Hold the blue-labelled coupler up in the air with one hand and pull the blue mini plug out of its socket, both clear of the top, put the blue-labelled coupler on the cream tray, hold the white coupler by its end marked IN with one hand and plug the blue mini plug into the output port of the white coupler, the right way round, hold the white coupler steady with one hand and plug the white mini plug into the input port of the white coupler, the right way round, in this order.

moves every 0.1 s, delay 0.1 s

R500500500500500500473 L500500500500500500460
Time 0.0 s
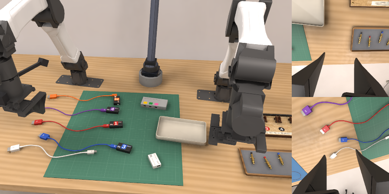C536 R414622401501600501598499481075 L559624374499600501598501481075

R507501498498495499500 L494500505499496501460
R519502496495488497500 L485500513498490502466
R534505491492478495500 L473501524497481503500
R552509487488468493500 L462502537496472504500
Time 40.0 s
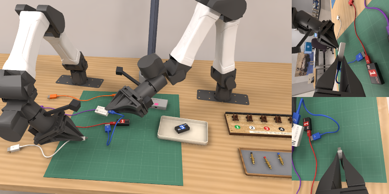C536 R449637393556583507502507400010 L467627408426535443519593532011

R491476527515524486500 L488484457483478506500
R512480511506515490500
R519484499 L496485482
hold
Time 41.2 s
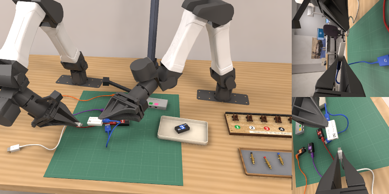C536 R450632398568574504484520403010 L466624398437524426511597522011

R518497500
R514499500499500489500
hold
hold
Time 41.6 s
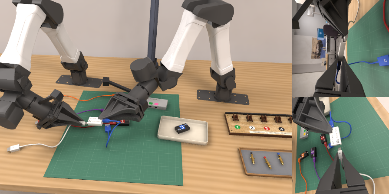C536 R453631398574567503486520403010 L466624398437524426511597522011

hold
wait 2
R502495503501501496500
R499488504501502495500
R499487504
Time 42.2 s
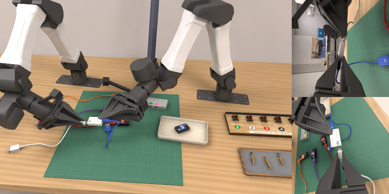C536 R453630398575566503486519403010 L466624398437524426511597522011

hold
R500489504500502496500
hold
R500491502
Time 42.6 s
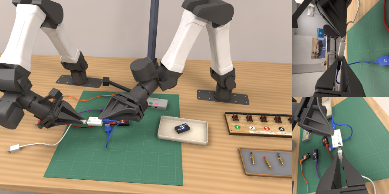C536 R453629398576565503485521403010 L466624398437524426511597522011

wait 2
R500494500501503499500 L496495498498499501500
R500496499504504499500 L497496498498500500500
hold
R500496498504504499500
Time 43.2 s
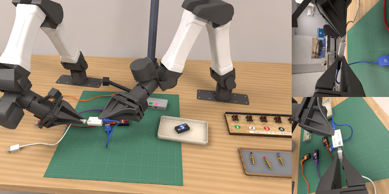C536 R453629398576564503485522404010 L466624398437524426511597522011

hold
R500496499503503499500
hold
hold
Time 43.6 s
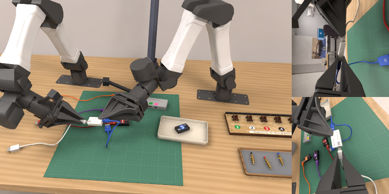C536 R453629398576564503483525405010 L466624398437524426511597521011

hold
L497497499
R500495500501502499500 L497498500
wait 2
R500496500501502499500
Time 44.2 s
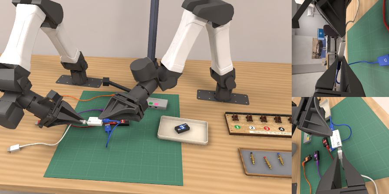C536 R453629398576564503482526405010 L466625398437524426511597521011

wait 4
R500495501499500499500
hold
R500495501498499499500
hold
hold
hold
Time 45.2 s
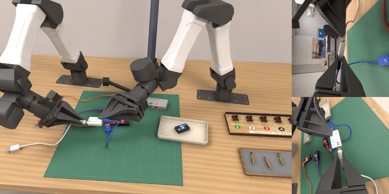C536 R453629398576564503482526405010 L466625398437524426511597521011

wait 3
R504492500499500497500 L493496505499503502500
R507488500498500495500 L488493512500506503500
R511484499498500493500 L483491519500510504500
R515480499497500490500 L478488526500514506500
R518476499497500488500 L474487532500517506500
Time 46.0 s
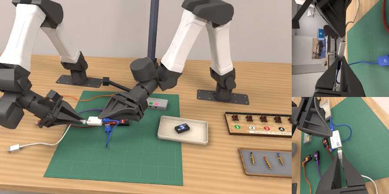C536 R454629398577564503483525405010 L465624399436523427511597521011

R520473498496499487500 L470485538501520507500
R521472498496499486500 L470484539501521507500
hold
L470485538
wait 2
R512481499497500491500 L480490522500512505500
R504489500499500496500 L490495509500505503500
R500497502501500497500 L498496502500502502500
R498502504503500499500 L503495498500501501500
R498503504504500499500 L504495498
R498503504
hold
R500503504
hold
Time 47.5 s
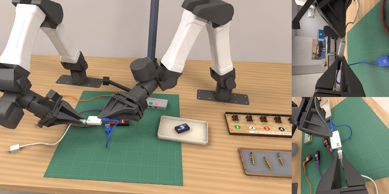C536 R453629398577564503482526405010 L466624398436523427511597521011

L502496502499501501500
hold
hold
R501501503501499499500 L502496501
R500501503500499499500 L501497500
R501500503499498499500
hold
hold
L501497500499500501500
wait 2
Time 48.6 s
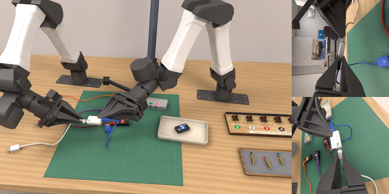C536 R453629399577564503483525405010 L466624398436523427511597521011

hold
hold
R501500502500499499500
R501500502499498499500
hold
R500500503
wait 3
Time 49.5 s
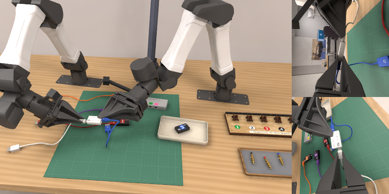C536 R453629399577564503484524404010 L466624398436523427511597521011

R501500502
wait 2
R504497501500499497500 L496495505500503502500
R508493501500499495500 L491493512500507503500
R511489500499499493500 L486490519500511504500
R515485499499499490500 L481488525500514505500
R518481499499499488500 L477485532501518506500
R521477498498500486500 L474482537501520507500
R521477498 L473482538501521507500
R521477497498500486500
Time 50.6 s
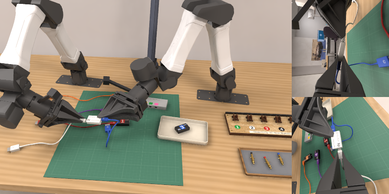C536 R454629399577563504485524404010 L465624400434523429511597521011

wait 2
R525474499496499487500 L470476540503522508500
R530471500494498487500 L466471545504524509500
R535467498493497485500 L460467557504531509500
R540462497494496482500 L454463571503538510500
R545453498493497478500 L449460583504541511500
R548446500493499474500 L444459593504543513500
R545447499494501471500 L444465599505543515500
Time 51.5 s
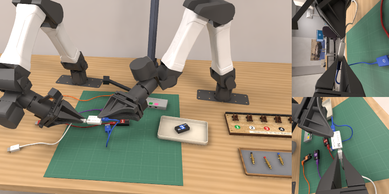C536 R455629399577563504486523404010 L464623400433525430512597523011

R541450498494501469500 L446472601506544516500
R540450496495500470500 L448474597505546516500
R538452494495498473500 L452474588504545515500
R530464496496498482500 L462475561502532512500
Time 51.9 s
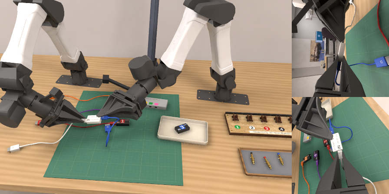C536 R455629399577563502485522403010 L463624402432526431513596523011

R520479500497498492500 L474478532500516507500
R508491501498499499500 L489485509499504503500
R498502502499500505500 L502491491498494500500
R492507503500500508500 L510495482497489498500
R490509503500500510500 L513496479497487497500
R495505502500500507500 L506493488498493499500
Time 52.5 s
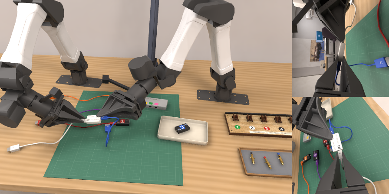C536 R454629399576565502485521403010 L464624401434526429513596523011

R501499501500500503500 L497489498498499501500
R504497501500500501500 L494488502499500502500
hold
hold
L495487500498500502524
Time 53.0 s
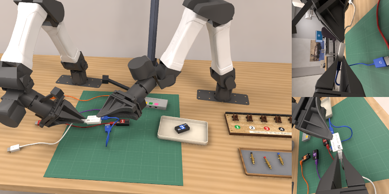C536 R454630399575566502485520403010 L464624401435526429514596523011

hold
hold
R502496501499500501500
L497489501499500502500
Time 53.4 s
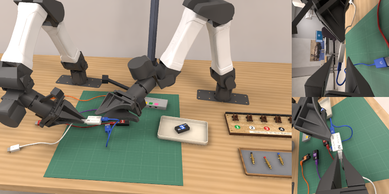C536 R454630399575566502485521404010 L464624401435526429513596523035

L506493507500499501500
L515496514501499500500
L524494523
R502497499 L530493530502500500500
R504503490496498504500 L524488533503503504500
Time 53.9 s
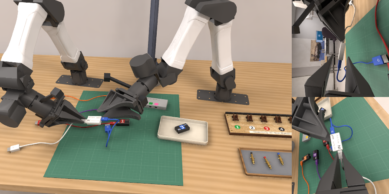C536 R454630399575566502485521404010 L467623405434526429513596523035

R506510477492496508500 L514483532504505508500
R512517462488494513500 L506484524504505509500
R516523447484494517500
R519529437481495520500
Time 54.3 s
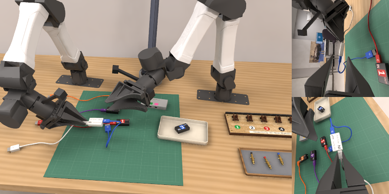C536 R457631394571570501488514402010 L470620412431525432510596525035

R520534437480497520500 L501492507
R516541450485499517500
R511546466490501514500
R505544478
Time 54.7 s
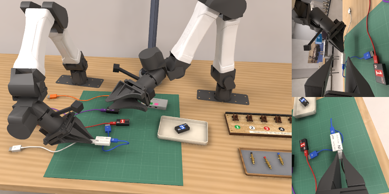C536 R463639382561579494492499400010 L471620412431525433510596526035

R501538487
R499532493
R499526498
R500521499
